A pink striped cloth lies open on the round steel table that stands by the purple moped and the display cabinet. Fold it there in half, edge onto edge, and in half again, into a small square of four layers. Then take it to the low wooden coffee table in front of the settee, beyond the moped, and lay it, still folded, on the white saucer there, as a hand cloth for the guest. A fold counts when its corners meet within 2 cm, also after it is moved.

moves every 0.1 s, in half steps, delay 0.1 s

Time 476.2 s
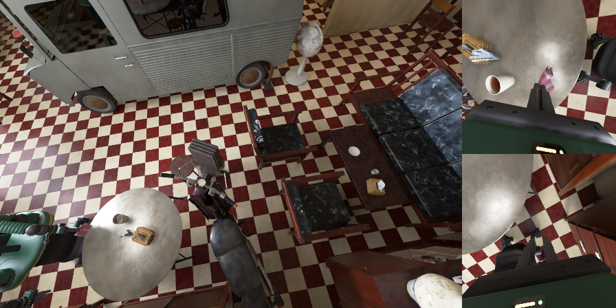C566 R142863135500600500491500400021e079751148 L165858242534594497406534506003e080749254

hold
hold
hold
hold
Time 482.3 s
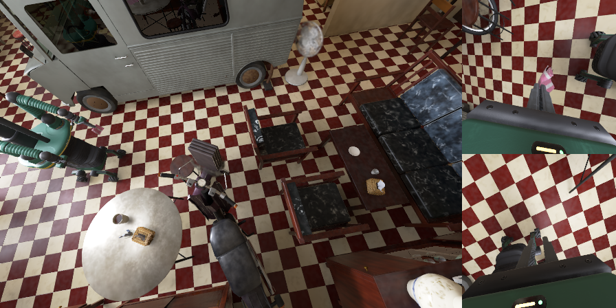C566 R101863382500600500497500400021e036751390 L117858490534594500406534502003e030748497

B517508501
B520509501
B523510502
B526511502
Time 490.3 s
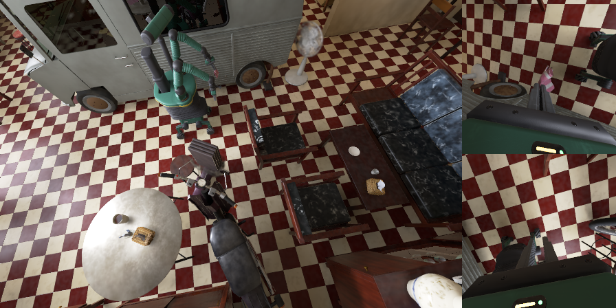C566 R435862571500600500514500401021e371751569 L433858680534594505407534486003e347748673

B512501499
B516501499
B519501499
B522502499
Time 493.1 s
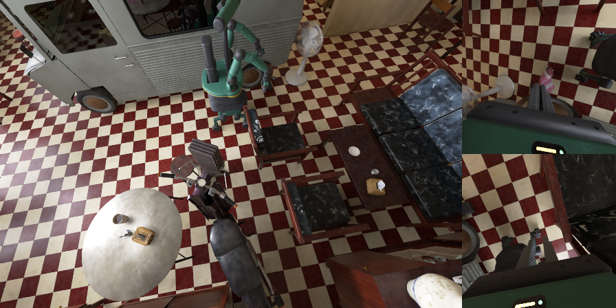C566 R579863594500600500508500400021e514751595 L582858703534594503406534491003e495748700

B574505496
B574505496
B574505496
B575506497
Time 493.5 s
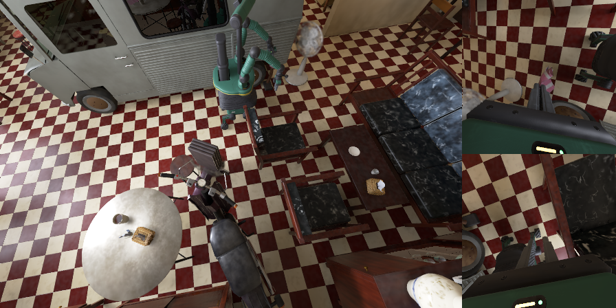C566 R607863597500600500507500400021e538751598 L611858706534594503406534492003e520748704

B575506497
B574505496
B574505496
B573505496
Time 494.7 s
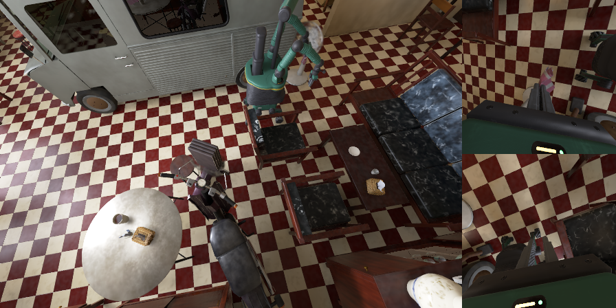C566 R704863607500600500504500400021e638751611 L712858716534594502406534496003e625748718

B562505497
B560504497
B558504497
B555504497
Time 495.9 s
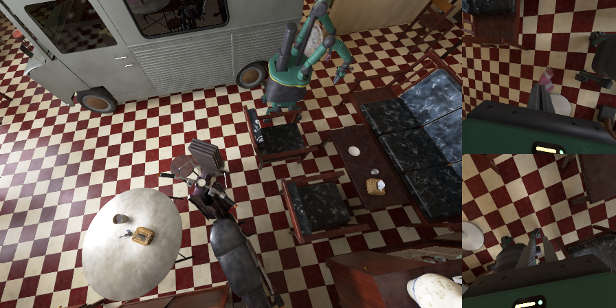C566 R768863612500600500502500400021e701751618 L778859721534594501406534498003e689748724

B530502498
B527502499
B525502499
B521502499
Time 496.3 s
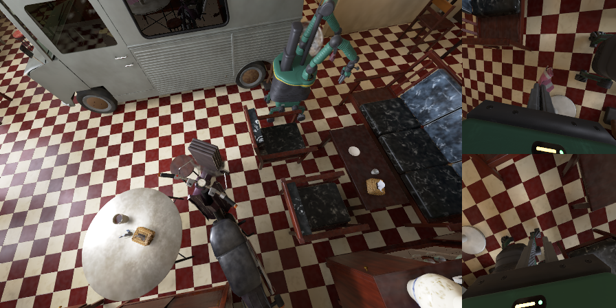C566 R782863613500600500501500400021e717751619 L793858722534594501406534498003e706748725

B518502499
B514501499
B511501499
B508500500
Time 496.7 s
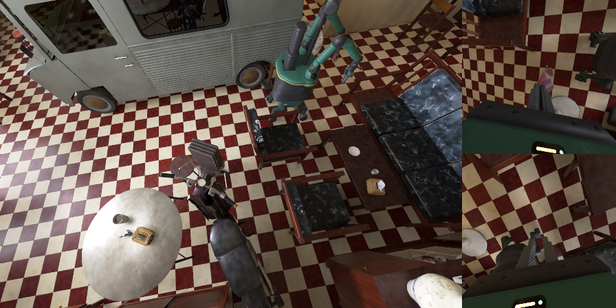C566 R788863613500600500501500400021e723751620 L800858722534594501406534498003e713748726

B504500500
hold
hold
hold
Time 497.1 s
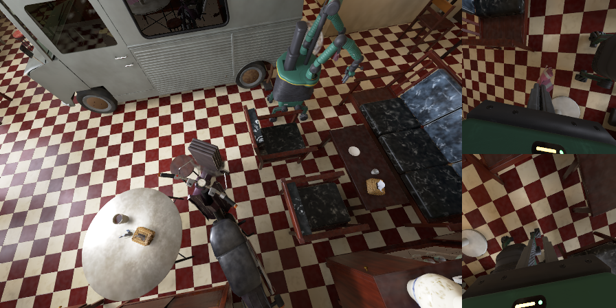C566 R789863613500600500501500400021e724751620 L801858722534594501406534498003e714748726

hold
hold
hold
hold
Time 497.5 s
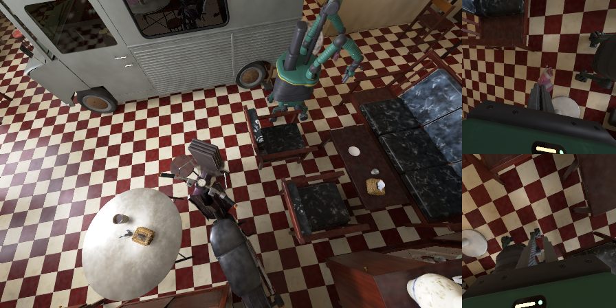C566 R789863613500600500501500400021e724751620 L801858722534594501406534498003e714748726

hold
hold
hold
hold
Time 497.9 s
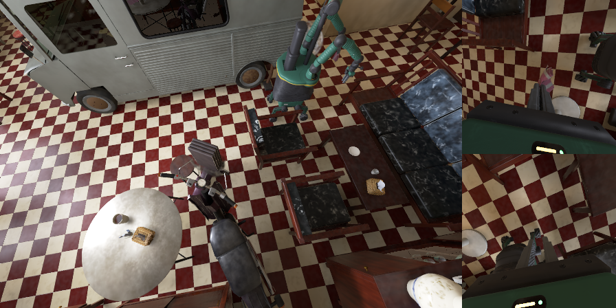C566 R789863613500600500501500400021e724751620 L801858722534594501406534498003e714748726

hold
B502500498
B505500492
B510501485
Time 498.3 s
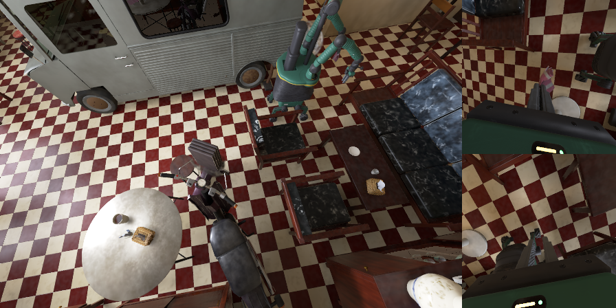C566 R789862612500600500500500400021e725751619 L802858721534594500406534499003e715748726

B515501478
B520501471
B524501464
B528501458
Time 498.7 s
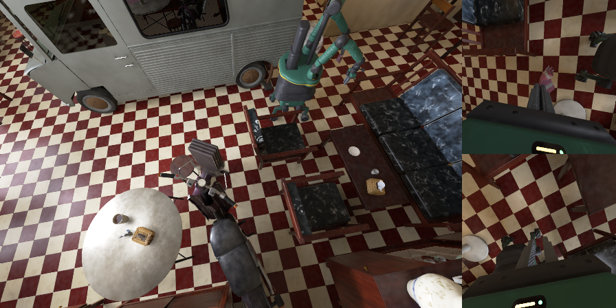C566 R791863606500600500493500400021e727751617 L812858713534594498406534506003e724748724

B532500452
B535500446
B539500441
B542501436
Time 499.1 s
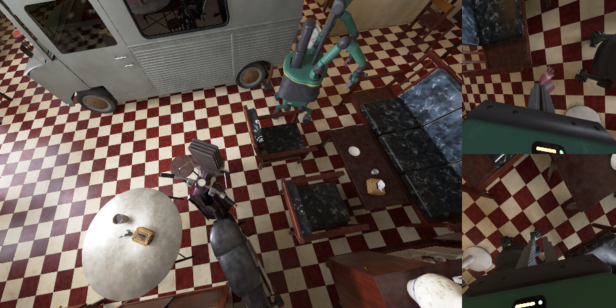C566 R793862588500600500475500403021e733751611 L833858690533594492409534523003e750748716

B545500432
B548500428
B550500425
B551500422
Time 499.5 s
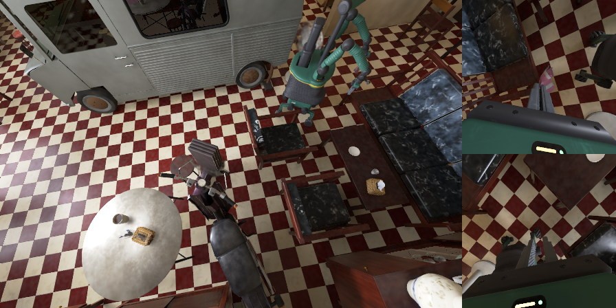C566 R792862566500600500454500411021e738751602 L853858657530594485416534542003e778748701

B553499420
B554499419
B554500418
B554500418
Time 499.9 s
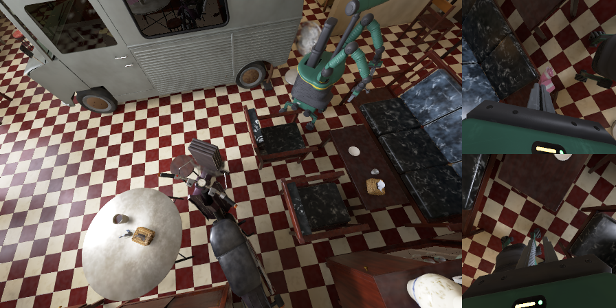C566 R786863545500600500436500423021e740751593 L866859621526594478427534560003e799748683

B554499419
B553499420
B552500421
B550500424
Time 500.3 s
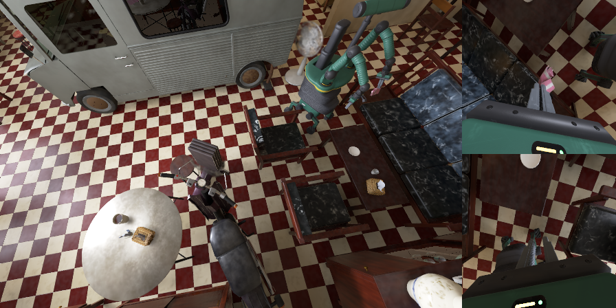C566 R774863524500600500419500442021e741751582 L870859577520594473444534576003e820748654

B548500427
B546500430
B543500434
B540500439
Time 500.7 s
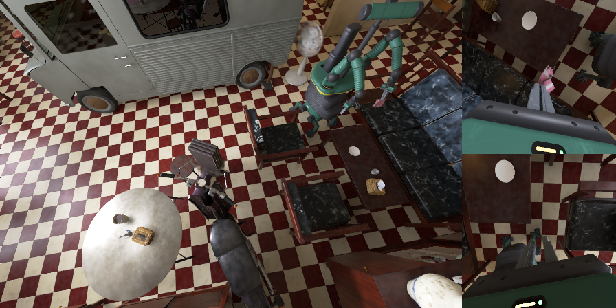C566 R759863508500600500408500461021e740751571 L864859538513594469463534586003e833748623

B537501445
B533501450
B529501456
B525500462
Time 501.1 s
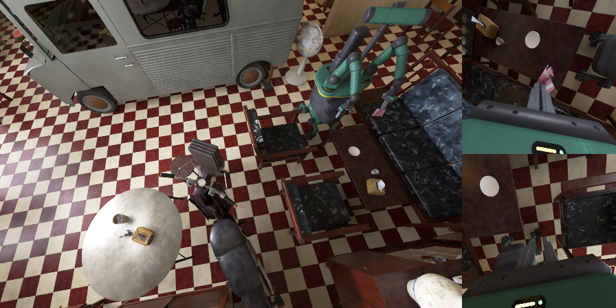C566 R745863498500600500403500477021e737751563 L854859511508594467478534591003e838748599

B521500468
B517501475
B512501482
B507500489
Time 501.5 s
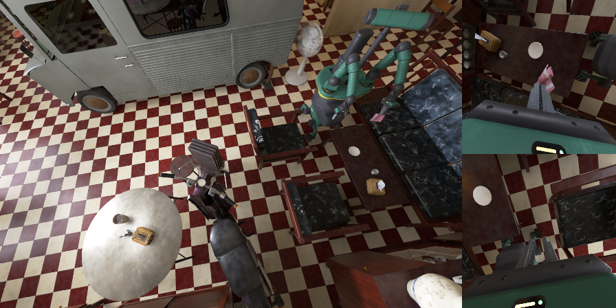C566 R737863494500600500401500486021e735751559 L846858496505594466486534593003e839748584

hold
hold
hold
hold
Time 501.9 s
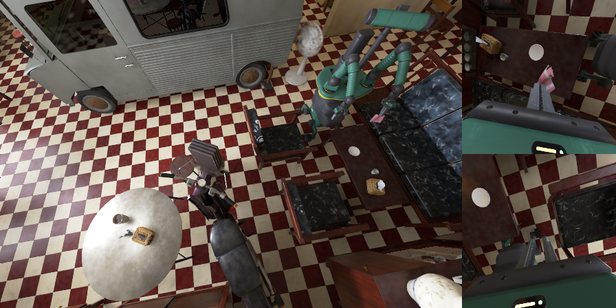C566 R735863493500600500401500487021e734751558 L845858495505594466487534593003e839748581

hold
hold
hold
L495502484496502500500
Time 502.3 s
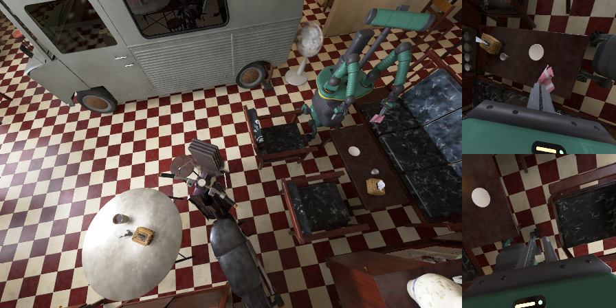C566 R735863493500600500401500487021e734751558 L845858495505594466487534593003e839748581

L489508464492504500500
L486518449490504500500
L484526441490504500500
L480534433488506500500
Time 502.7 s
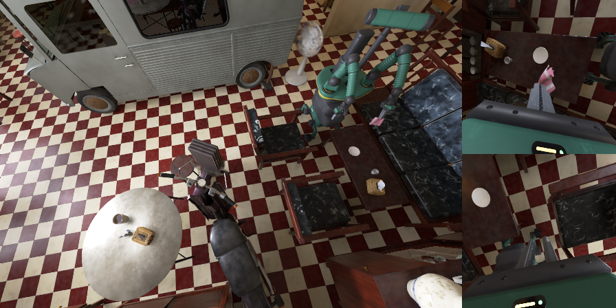C566 R736863493500600500401500487021e734751558 L843862486504592462490539592003e838750575

L478542429486506500500
L478550427486506500500
L478554427486506502500
L478558429486506502500
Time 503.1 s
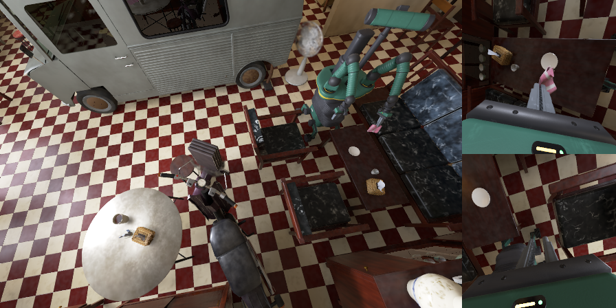C566 R735863493500600500401500487021e734751558 L838872471503589454494546589003e837755560

L480560431486506500500
L480562433486506500500
L480564435486506500500
L482564437486506500500
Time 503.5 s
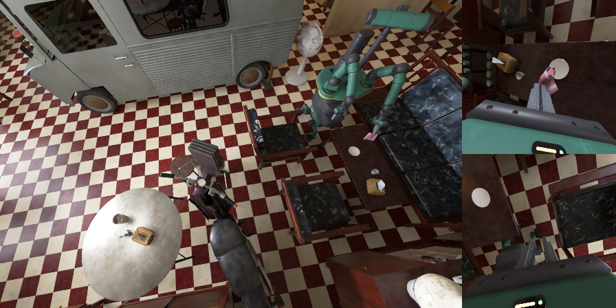C566 R735863493500600500401500487021e734751559 L834887454500584446498554584003e834769540

L482564439488506500500
L482566439488504500500
L482568439486504500500
L484570441486506500500
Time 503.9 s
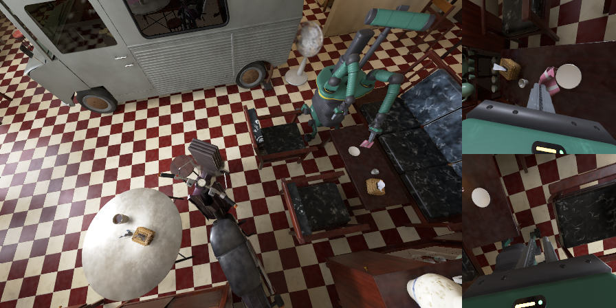C566 R735863493500600500401500487021e734751559 L830900442499580440500560580003e831780531

L484568445486506502500
L486566449486506502500
L488562454486506500500e501586468
L489556460488506500500
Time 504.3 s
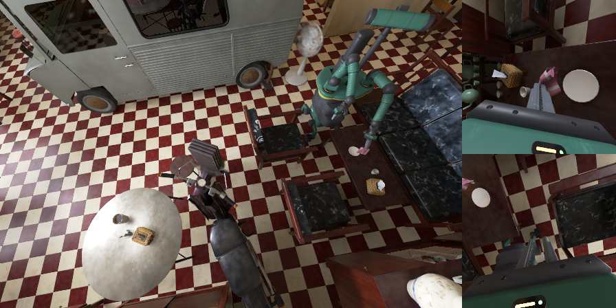C566 R735863493500600500401500487021e734751559 L827916430496574433504567574003e830798521

L491550466492504500500
L493544472494502500500
L493538478
L495532482
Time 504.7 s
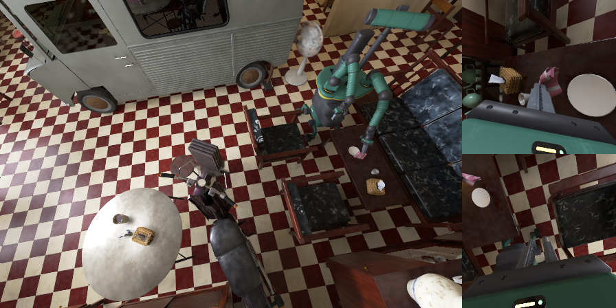C566 R735863493500600500401500487021e734751559 L825927423495571430506570571003e830813517

L496526486
L498514494
hold
L502496502
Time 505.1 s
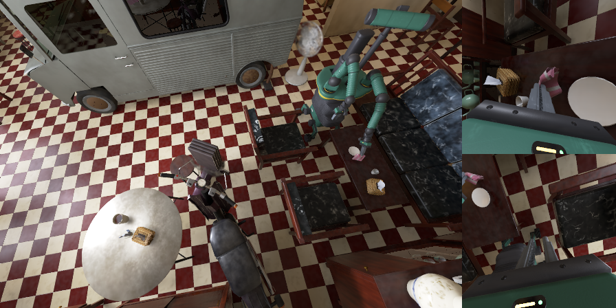C566 R735863493500600500401500487021e734751559 L824932421495571429506571570003e829821517

hold
hold
hold
hold
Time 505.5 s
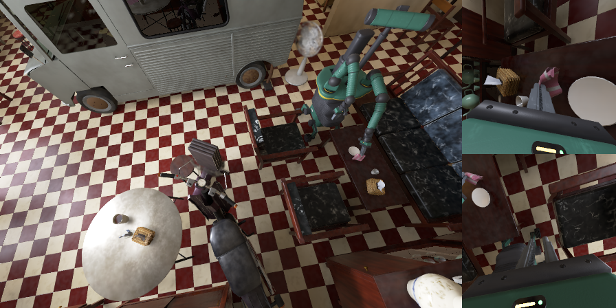C566 R735863493500600500401500487021e734751559 L824932421495571429506571570003e829821517

hold
hold
hold
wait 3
L500512492
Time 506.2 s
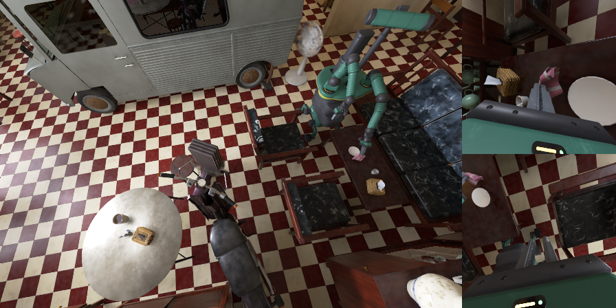C566 R735863493500600500401500487021e734751559 L824932421495571429506571570003e829821517

L500526486
L500536494
L502540508
L503532528
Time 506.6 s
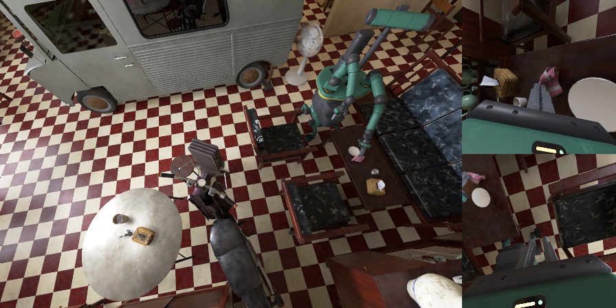C566 R735863493500600500401500487021e734751559 L824938419495571430506571571003e830830517

L505520544
L504510552
L504506552
L504504552e500478500
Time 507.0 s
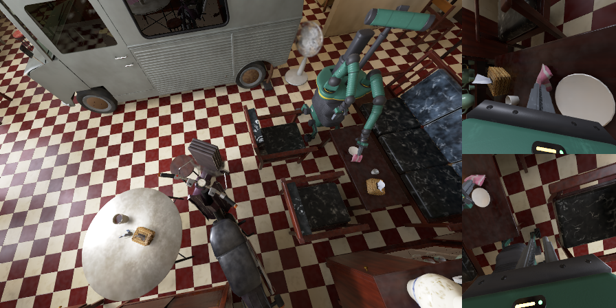C566 R735863493500600500401500487021e734751559 L825943427495570429506571570003e828828517

L504502552
L504502554
L504504554
L504510552
